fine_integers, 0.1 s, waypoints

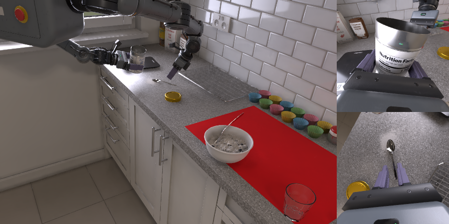R 600 -251 965, -5 50 -87, 100 9 -1, 26. L 578 -73 1008, 68 -70 -23, -73 -63 -26, 80. Base. Camera -719 -775 1581, 80 32 -51, 40 -92 5
60014,-25075,96532,-18294,-19975,-4839,2565,57831,-7335,100842,19192,-11442,17143,8048,0,0,0

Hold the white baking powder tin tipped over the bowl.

59963,-25083,96534,-18329,-19953,-4819,2565,58556,-7003,102265,19282,-13477,18109,7062,-14,1,-2
